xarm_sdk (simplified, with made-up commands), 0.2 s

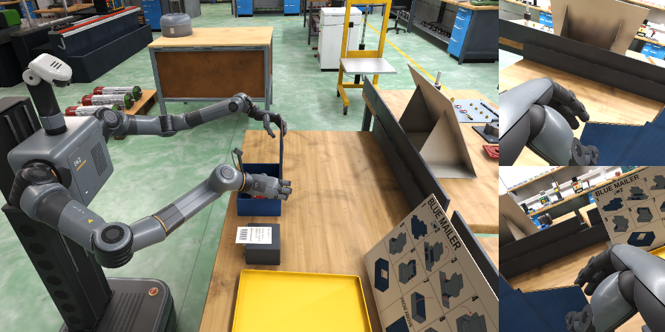R 761 10 191, 41 74 -54, 88 -48 0, 34, tips 17 22 123, 26 72 125, 6 72 125, -15 72 121. L 758 378 196, 37 -67 -64, -88 -48 -1, 34, tips 17 -22 124, 26 -72 125, 6 -72 125, -15 -73 121. Base. Camera 740 -913 843, -7 84 -53, 100 6 -4
right.set_servo_cartesian([760.7, 10.3, 191.4, 179.7, -57.5, 61.6])
right.set_gripper_position(297)
right.move_thumb(16.9, 22.0, 123.4)
right.move_index(25.8, 71.9, 124.9)
right.move_middle(5.6, 72.2, 124.7)
right.move_ring(-14.8, 72.2, 121.4)
left.set_servo_cartesian([758.4, 378.2, 195.5, -179.5, -49.8, -61.8])
left.set_gripper_position(302)
left.move_thumb(17.1, -21.6, 123.7)
left.move_index(25.8, -72.1, 124.6)
left.move_middle(5.6, -72.4, 124.6)
left.move_ring(-14.9, -72.7, 120.6)
base.move(0.0, 0.0, 0.0)

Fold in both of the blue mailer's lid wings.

right.set_servo_cartesian([760.7, 12.3, 192.2, 179.6, -57.4, 61.7])
right.set_gripper_position(299)
right.move_thumb(16.9, 21.7, 123.4)
right.move_index(25.7, 71.5, 124.7)
right.move_middle(5.6, 71.6, 125.0)
right.move_ring(-15.1, 72.1, 121.4)
left.set_servo_cartesian([758.0, 376.0, 195.8, -179.4, -49.9, -61.9])
left.set_gripper_position(305)
left.move_thumb(17.2, -21.4, 123.7)
left.move_index(25.9, -72.5, 124.8)
left.move_middle(5.6, -72.5, 124.7)
left.move_ring(-15.2, -72.6, 120.7)
